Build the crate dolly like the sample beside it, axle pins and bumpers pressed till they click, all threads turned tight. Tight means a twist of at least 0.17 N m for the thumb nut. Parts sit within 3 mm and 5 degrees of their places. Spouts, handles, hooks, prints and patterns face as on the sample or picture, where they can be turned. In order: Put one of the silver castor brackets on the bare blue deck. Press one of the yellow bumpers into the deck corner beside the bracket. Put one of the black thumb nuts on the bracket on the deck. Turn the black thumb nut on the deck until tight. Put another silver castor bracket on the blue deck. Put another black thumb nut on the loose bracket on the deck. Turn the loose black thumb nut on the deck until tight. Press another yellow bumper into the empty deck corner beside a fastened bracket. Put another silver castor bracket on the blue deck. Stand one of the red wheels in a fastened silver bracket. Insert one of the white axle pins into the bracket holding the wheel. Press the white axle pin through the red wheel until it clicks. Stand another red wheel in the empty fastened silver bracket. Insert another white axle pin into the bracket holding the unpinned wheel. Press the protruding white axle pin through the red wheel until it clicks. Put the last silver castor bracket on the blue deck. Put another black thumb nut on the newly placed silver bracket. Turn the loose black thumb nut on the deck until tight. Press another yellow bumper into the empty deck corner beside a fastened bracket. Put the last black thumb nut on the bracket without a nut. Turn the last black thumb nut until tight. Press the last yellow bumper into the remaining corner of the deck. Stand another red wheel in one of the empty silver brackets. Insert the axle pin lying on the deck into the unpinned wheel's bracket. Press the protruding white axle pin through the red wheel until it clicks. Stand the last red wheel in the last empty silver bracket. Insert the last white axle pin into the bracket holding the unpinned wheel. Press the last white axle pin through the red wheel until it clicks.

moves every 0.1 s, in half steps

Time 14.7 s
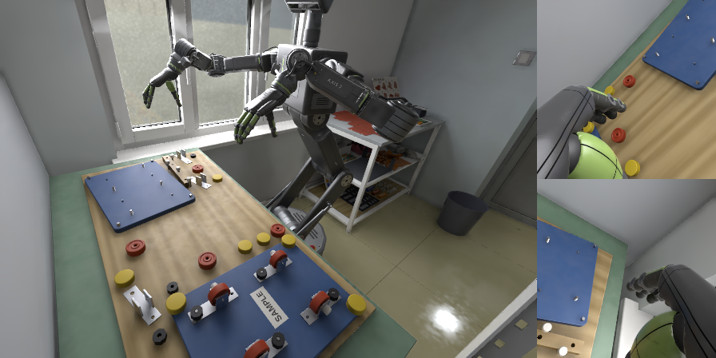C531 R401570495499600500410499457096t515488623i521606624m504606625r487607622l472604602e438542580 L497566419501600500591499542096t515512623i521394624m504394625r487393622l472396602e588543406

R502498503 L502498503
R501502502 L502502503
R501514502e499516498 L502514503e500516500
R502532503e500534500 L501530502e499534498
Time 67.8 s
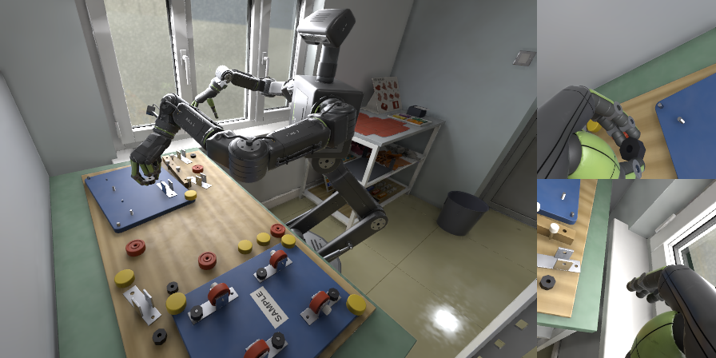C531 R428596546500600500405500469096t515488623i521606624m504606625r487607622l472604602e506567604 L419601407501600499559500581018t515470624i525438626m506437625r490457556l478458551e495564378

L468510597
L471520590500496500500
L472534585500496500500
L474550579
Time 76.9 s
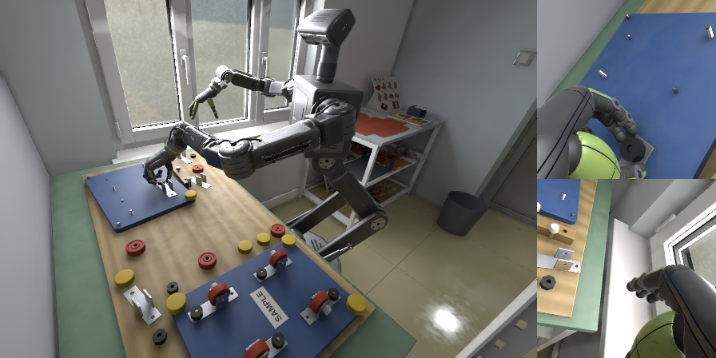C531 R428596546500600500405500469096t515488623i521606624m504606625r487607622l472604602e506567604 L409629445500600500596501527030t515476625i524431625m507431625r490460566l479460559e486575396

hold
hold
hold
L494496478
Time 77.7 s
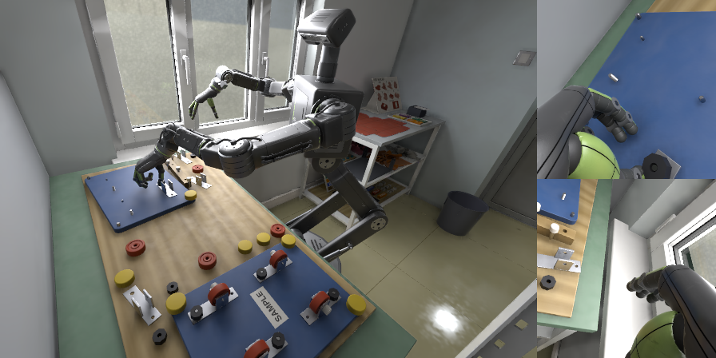C531 R428596546500600500405500469096t515488623i521606624m504606625r487607622l472604602e506567603 L402629439500600499596500528032t513478625i524431625m507431625r490460566l479460559e486574397

L469498526t502496499
L487498541t503496499e482494544
L508498544t504499500e489494528
L530500533
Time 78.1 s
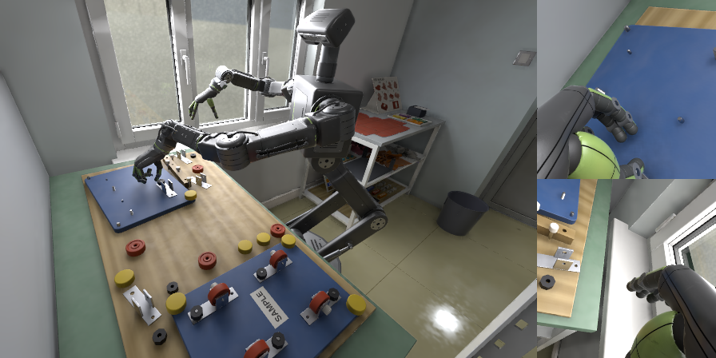C531 R428596547500600500405500469096t515488623i521606624m504606625r487607622l472604602e506567604 L400629447500600499596500527026t516472623i524431625m507431625r490460566l479460559e483573404

L543500516t501503501
L542500493t499503501
L535498474
L517500459
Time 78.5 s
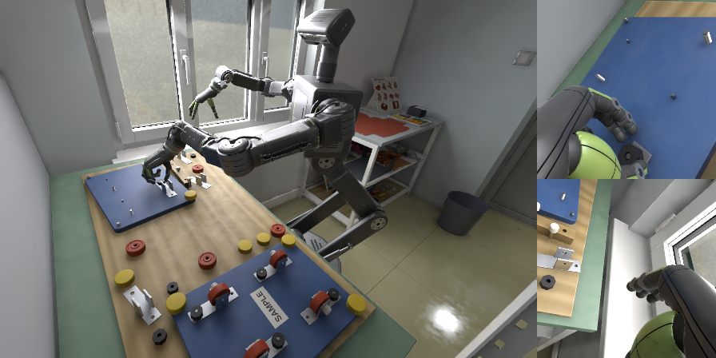C531 R428596546500600500405500469096t515488623i521606624m504606625r487607622l472604602e506567604 L408629446500600499596501527030t518475625i524431625m507431625r490460566l479460559e486574398

L496500455t497502500
L476498465t496499500
L463498478
L460496503t499495499
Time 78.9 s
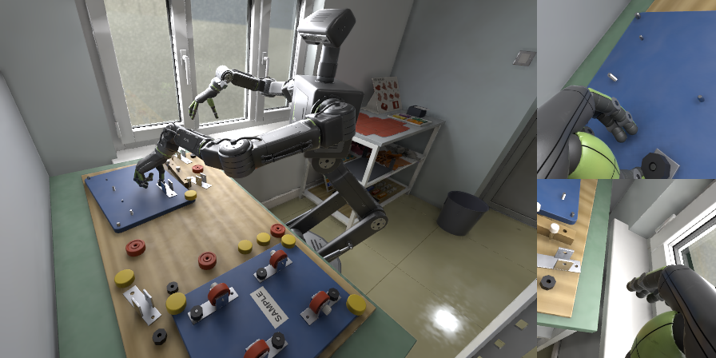C531 R428596546500600500405500469096t515488623i521606624m504606625r487607622l472604602e506567603 L402629439500600499596500528033t512479625i524431625m507431625r490460566l479460559e486574397

L468498524t501494499
L486498539t503495499
L507498545t504498500
L528498534t504502501e497500507
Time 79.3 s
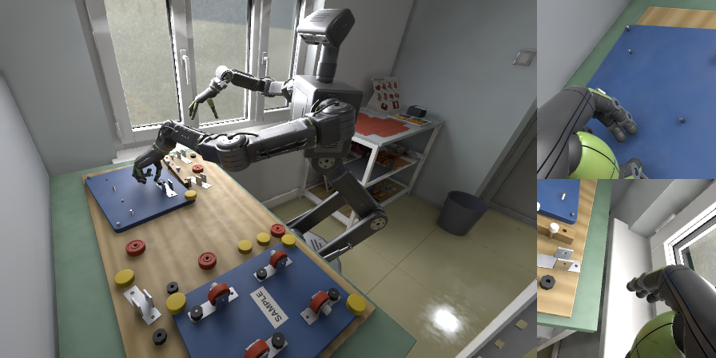C531 R428596546500600500405500469096t515488623i521606624m504606625r487607622l472604602e506567604 L399629446500600499596500528024t513470623i524431625m507431625r490460566l479460559e483574404

L544500518t503504501e504500483
L543498490t501504501
L535500474t499504501
L518500461t498503500
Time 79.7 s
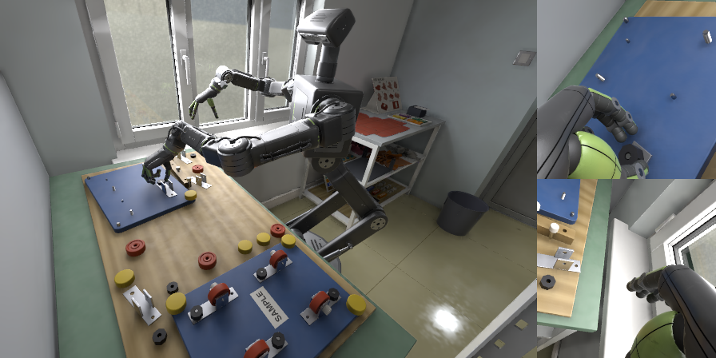C531 R428596546500600500405500469096t515488623i521606624m504606625r487607622l472604602e506567604 L407629446500600499596501527030t518476625i524431625m507431625r490460566l479460559e486574398

L498500454t497502500
L475498464t497500500
L462498481t497497500
L459496506
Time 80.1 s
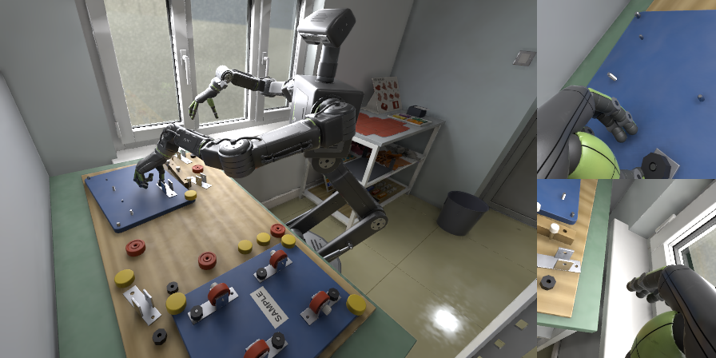C531 R428596546500600500405500469096t515488623i521606624m504606625r487607622l472604602e506567603 L403629439500600499596500528034t513480625i524431625m507431625r490460566l479460559e486574397

L468496524t501495499
L487496541t503495499
L508498547t505498500
L530500541e496500509
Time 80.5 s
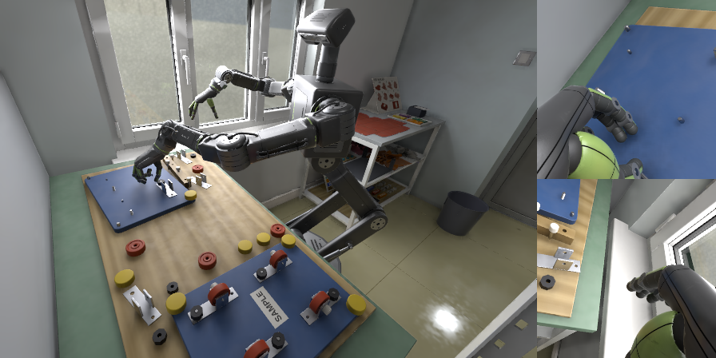C531 R428596546500600500405500469096t515488623i521606624m504606625r487607622l472604602e506567604 L400629448500600499596500527026t514471624i524431625m507431625r490460566l479460559e483573404

L545500524t503504501
L544498492t501503500
L537498473t500502500
L522500475t499501500
